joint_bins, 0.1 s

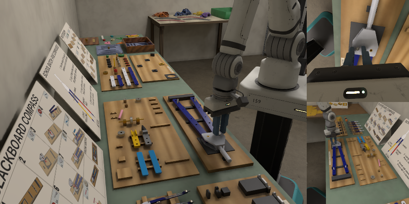R joints 15 27 133 0 19 106, 426 -95 48, 0 0 -100, 86 -50 1, 18. Torso joints 505. Base. Camera 1147 132 511, -74 -50 -44, -55 83 -1

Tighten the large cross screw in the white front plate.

128 127 128 128 129 128 42 128 128 128 128
